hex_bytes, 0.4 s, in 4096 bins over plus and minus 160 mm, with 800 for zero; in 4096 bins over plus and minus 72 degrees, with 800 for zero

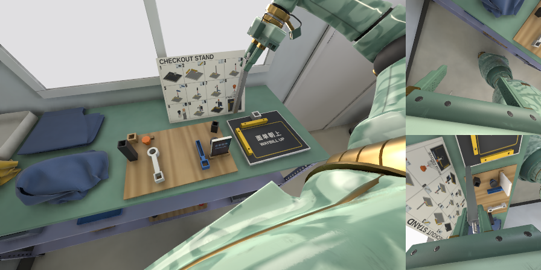R 148 223 475, -39 91 -10, 25 0 -97, 20. L -410 183 -99, 0 100 0, 86 0 51, 110. Base. Head -30 52. Camera 529, 0 79 61, 100 0 0

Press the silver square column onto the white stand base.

C5182863C7FC7FA7F4FE5800800800800800800000800800800800800
